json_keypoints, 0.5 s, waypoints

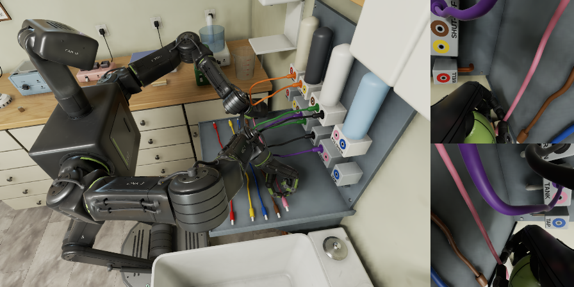R 557 -198 39, -1 -61 -79, 100 5 -6, 0, tips 18 35 107, 19 51 108, 7 45 63, -10 44 55, -22 42 50. L 555 194 37, -4 63 -78, -100 3 8, 0, tips 18 -35 107, 19 -51 108, 7 -45 62, -10 -43 56, -22 -42 51. Base. Camera 363 -544 676, 2 70 -72, 99 -12 -9
{"right": {"points": [558.7, -124.0, 133.9, 547.1, -198.1, 39.6, 567.0, -197.0, 38.4], "thumb": [17.5, 34.8, 106.6], "index": [19.4, 50.8, 108.2], "middle": [6.6, 45.0, 62.7], "ring": [-10.0, 43.6, 55.3], "little": [-21.7, 42.4, 50.3]}, "left": {"points": [560.6, 119.3, 130.9, 545.4, 194.7, 38.2, 565.3, 194.1, 36.6], "thumb": [17.5, -35.1, 106.7], "index": [19.3, -50.6, 108.2], "middle": [6.7, -44.9, 62.4], "ring": [-10.0, -42.8, 55.6], "little": [-21.8, -42.1, 50.7]}, "base": [0.0, 0.0, 0.000]}

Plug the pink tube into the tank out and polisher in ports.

{"right": {"points": [478.1, -126.3, 163.8, 493.1, -197.4, 67.7, 512.2, -190.1, 67.4], "thumb": [19.6, 50.9, 97.6], "index": [22.5, 35.8, 97.1], "middle": [6.6, 45.1, 62.1], "ring": [-10.0, 42.9, 55.5], "little": [-21.7, 42.0, 50.5]}, "left": {"points": [488.8, 116.4, 164.8, 499.6, 191.1, 71.0, 518.2, 183.9, 69.5], "thumb": [19.5, -54.6, 94.2], "index": [23.3, -32.1, 93.7], "middle": [6.7, -44.9, 62.3], "ring": [-10.5, -42.4, 56.1], "little": [-21.2, -41.7, 51.0]}, "base": [-0.2, 0.0, 0.000]}
